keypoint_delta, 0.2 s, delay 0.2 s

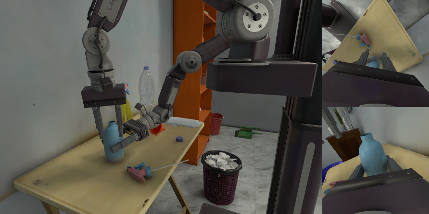R -195 322 643, -74 26 -62, -64 0 77, 69. L -152 224 528, 3 99 13, -99 5 -16, 44. Camera 388, 0 27 96, 100 1 0

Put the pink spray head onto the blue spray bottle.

R500500500496500505504500496 L515525511527505456505496509
